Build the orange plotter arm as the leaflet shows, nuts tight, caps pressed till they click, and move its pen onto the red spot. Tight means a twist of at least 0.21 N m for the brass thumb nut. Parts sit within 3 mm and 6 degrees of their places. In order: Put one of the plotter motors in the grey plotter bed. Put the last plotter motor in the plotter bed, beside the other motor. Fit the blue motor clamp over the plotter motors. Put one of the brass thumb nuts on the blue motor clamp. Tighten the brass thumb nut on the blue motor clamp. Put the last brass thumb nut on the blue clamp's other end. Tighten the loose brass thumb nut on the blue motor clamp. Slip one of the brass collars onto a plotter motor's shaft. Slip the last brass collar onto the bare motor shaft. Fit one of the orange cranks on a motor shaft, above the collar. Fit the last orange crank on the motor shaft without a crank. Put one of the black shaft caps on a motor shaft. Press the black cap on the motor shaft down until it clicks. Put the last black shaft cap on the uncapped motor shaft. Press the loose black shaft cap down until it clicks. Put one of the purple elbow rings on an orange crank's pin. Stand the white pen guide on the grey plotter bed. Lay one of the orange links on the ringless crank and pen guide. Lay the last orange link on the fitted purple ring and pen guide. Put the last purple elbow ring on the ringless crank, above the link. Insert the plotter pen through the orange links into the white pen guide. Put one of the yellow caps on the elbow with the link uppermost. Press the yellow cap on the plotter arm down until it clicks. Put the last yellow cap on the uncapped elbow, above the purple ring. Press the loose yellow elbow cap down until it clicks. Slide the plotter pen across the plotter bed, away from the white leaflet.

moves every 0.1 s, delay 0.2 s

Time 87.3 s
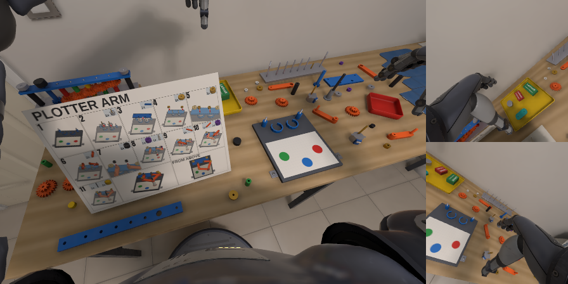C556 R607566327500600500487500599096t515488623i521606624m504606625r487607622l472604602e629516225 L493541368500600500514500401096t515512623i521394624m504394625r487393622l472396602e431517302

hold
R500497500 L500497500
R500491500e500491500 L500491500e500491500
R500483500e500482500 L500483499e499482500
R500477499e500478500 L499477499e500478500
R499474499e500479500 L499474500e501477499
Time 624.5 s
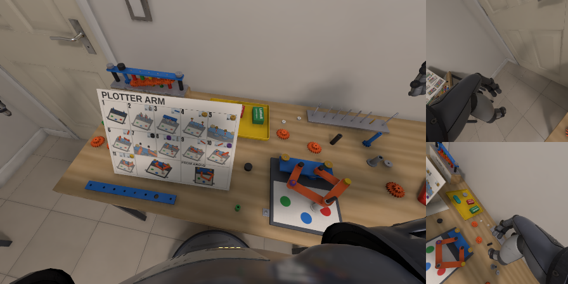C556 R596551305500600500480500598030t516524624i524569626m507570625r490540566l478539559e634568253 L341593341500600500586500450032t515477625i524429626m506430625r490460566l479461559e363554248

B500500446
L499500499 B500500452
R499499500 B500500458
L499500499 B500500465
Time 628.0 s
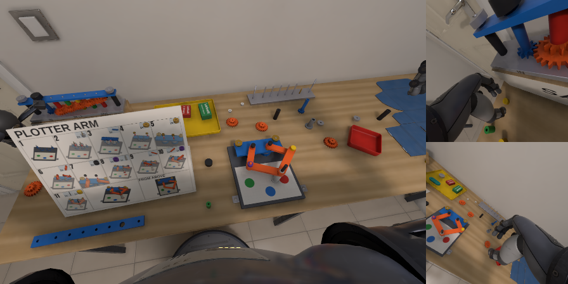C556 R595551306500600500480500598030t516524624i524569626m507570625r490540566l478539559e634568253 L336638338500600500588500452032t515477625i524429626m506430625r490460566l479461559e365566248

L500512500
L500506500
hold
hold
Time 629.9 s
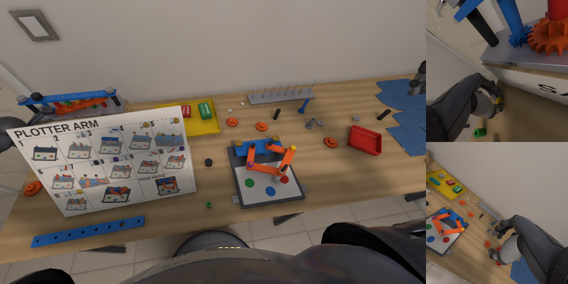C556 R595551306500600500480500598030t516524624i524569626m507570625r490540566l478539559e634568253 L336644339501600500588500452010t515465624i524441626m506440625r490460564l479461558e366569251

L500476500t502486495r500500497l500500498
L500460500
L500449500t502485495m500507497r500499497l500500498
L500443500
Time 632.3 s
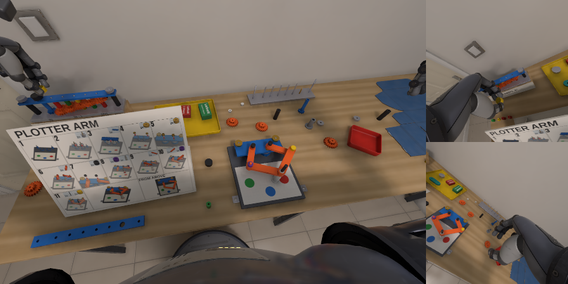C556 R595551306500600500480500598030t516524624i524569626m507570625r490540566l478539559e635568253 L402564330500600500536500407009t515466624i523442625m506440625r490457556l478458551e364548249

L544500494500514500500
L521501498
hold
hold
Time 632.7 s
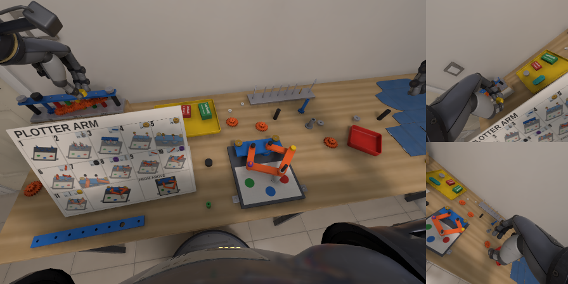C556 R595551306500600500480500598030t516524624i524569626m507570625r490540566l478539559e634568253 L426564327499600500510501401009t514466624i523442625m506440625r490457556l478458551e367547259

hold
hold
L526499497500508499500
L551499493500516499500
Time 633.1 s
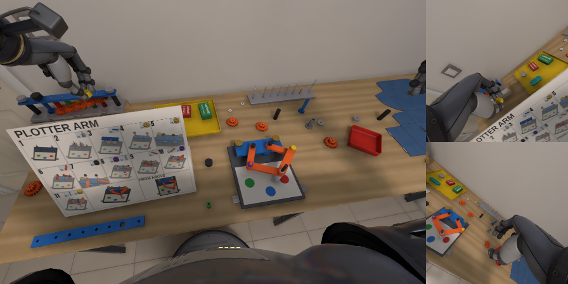C556 R595551306500600500480500598030t516524624i524569626m507570625r490540566l478539559e635568253 L427565327500600500509500400009t514466624i523442625m506440625r490457556l478458551e367547260

L559500492500518500500
L559500492500518501500e522493536
L558500492500518500500
L558500492500518499500
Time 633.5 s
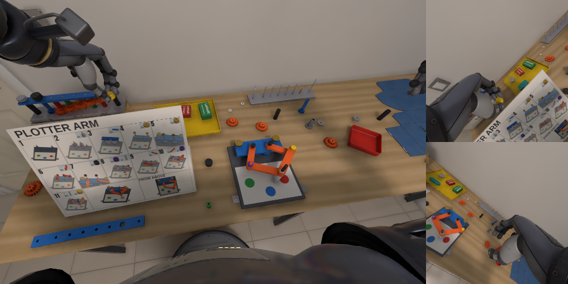C556 R595551306500600500480500598030t516524624i524569626m507570625r490540566l478539559e635568253 L445564324501600500491500400009t514466624i523442625m506440625r490457556l478458551e373546270

L558501492499518500500
L558500492500518500500
L558500492500518499500
L557500492500518499500
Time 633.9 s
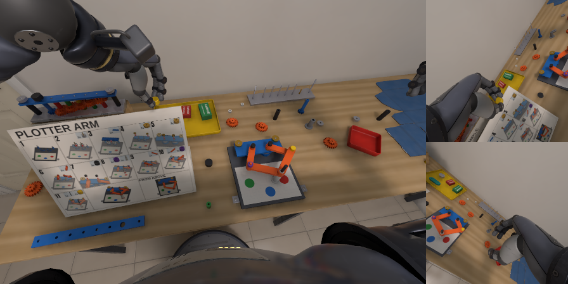C556 R595551306500600500480500598030t516524624i524569626m507570625r490540566l478539559e635568253 L471565321500600499463499407009t514466624i523442625m506440625r490457556l478458551e386544287

L557499492500518499500
L557501492500517499500
L554508492500516500500
L549517493501515500500
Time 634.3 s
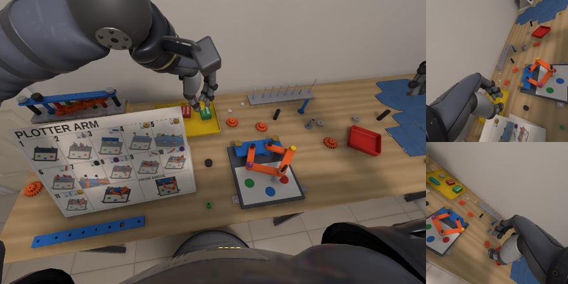C556 R595551306500600500480500598030t516524624i524569626m507570625r490540566l478539559e634568253 L497565317500600499439499421009t514466624i523442625m506440625r490457556l478458551e405543300

L543529494501514499500
L537540495500512499500t502486496
L530547496500510499500
L524550497500508499500
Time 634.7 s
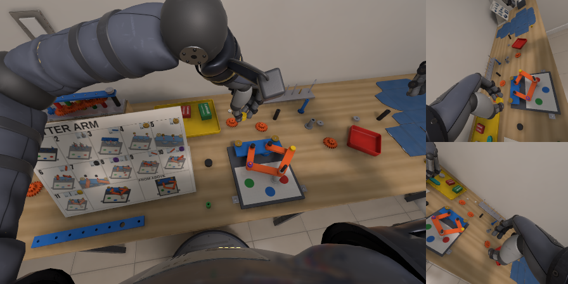C556 R595551306500600500480500598030t516524624i524569626m507570625r490540566l478539559e634568253 L519573314499600500422499437009t514466624i523442625m506440625r490457556l478458551e422546307

L515553498500505499500
L507555499
L501550500
L499541500
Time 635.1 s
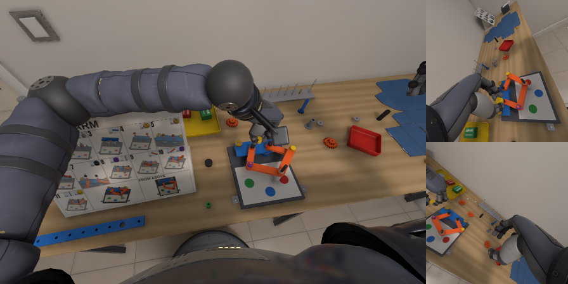C556 R595551306500600500480500598030t516524624i524569626m507570625r490540566l478539559e634568253 L530594312499600499415499448009t515466624i523442625m506441625r490457556l478458551e430558308

L499527500e497519496
L499514500e498513497
L499505500
hold
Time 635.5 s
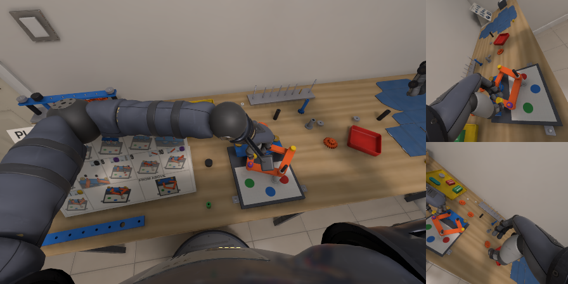C556 R595551306500600500480500598030t516524624i524569626m507570625r490540566l478539559e635568253 L531611312500600499415500448009t515466624i523442625m506441625r490457556l478458551e430569306

L500500500
hold
hold
L500502499
L499505499
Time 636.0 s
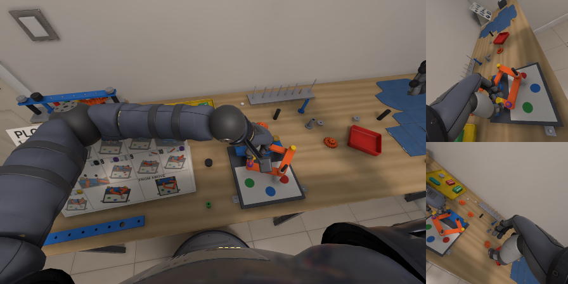C556 R595551306500600500480500598030t516524624i524569626m507570625r490540566l478539559e634568253 L531613312500600499415500448009t515466624i523442625m506441625r490457556l478458551e429570306

L499508499
L499511499
L499512499
L499512499
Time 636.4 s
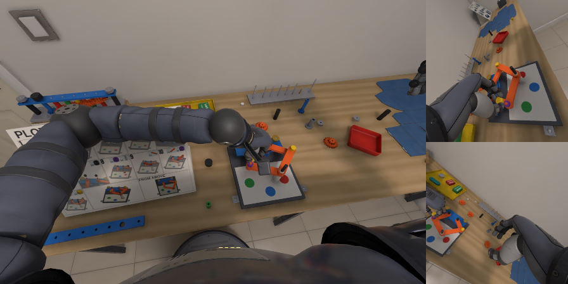C556 R595551306500600500480500598030t516524624i524569626m507570625r490540566l478539559e634568253 L531616312500600499415500448009t515466624i523442625m506441625r490457556l478458551e429571305

L499509500
L500506500
L500504499
L500503499
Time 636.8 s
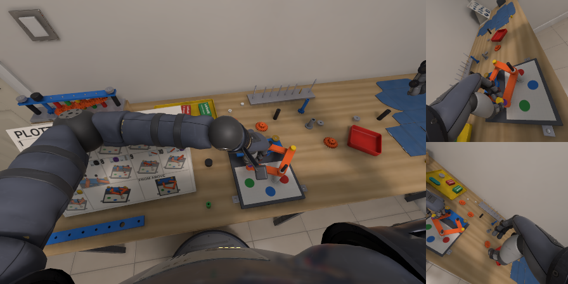C556 R595551306500600500480500598030t516524624i524569626m507570625r490540566l478539559e634568253 L530621312500600499415500448009t515466624i523442625m506441625r490457556l478458551e429574305

hold
hold
L500500501
hold
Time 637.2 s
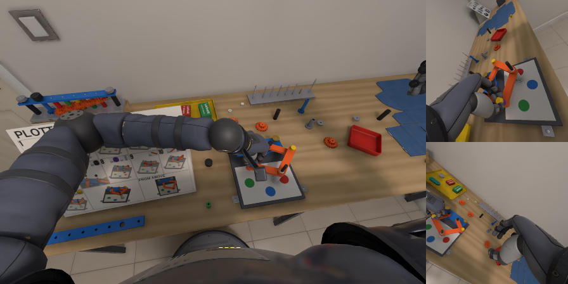C556 R595551306500600500480500598030t516524624i524569626m507570625r490540566l478539559e634568253 L531622311500600499415500448009t515466624i523442625m506441625r490457556l478458551e429575304

hold
L499501500
L499501499
hold
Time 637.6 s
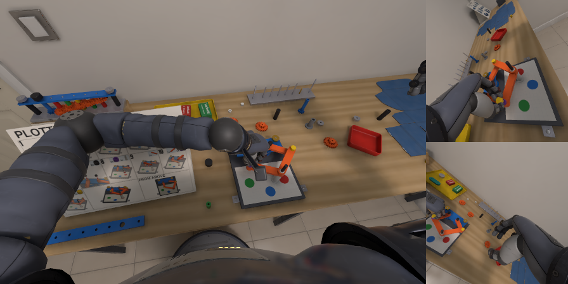C556 R595551306500600500480500598030t516524624i524569626m507570625r490540566l478539559e634568253 L531622312500600499415500448009t515466625i523442625m506441625r490457556l478458551e429575304

L500501500
hold
L500501500
hold
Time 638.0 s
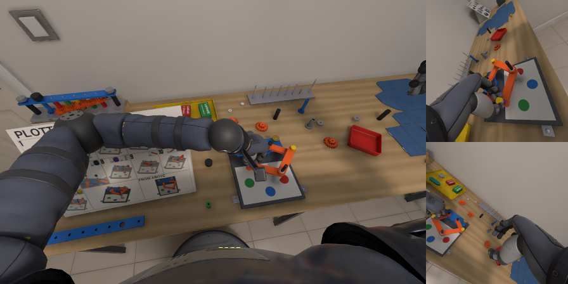C556 R595551306500600500480500598030t516524624i524569626m507570625r490540566l478539559e634568253 L530622311500600499415500448009t515466625i523442625m506441625r490457556l478458551e429575304

hold
Lt500486496i499507498
hold
hold
hold
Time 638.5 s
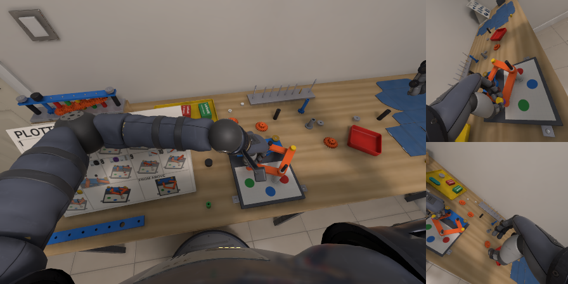C556 R595551306500600500480500598030t516524624i524569626m507570625r490540566l478539559e634568253 L530622311500600499415500448009t515466625i523442625m506441625r490457556l478458551e429575304

hold
hold
L499500500
hold
hold
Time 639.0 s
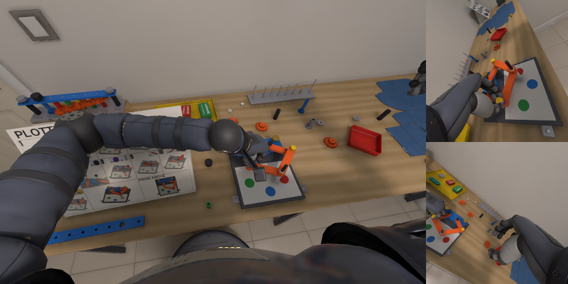C556 R595551306500600500480500598030t516524624i524569626m507570625r490540566l478539559e634568253 L530622311500600499415500448009t515466625i524442626m506441625r490457556l478458551e429575304

hold
Lt500493498i499504499m500504498
Lt500501500i500501500m500501500
Lt500502500i500498500m500498500
Lt500502500i500497500m500497500
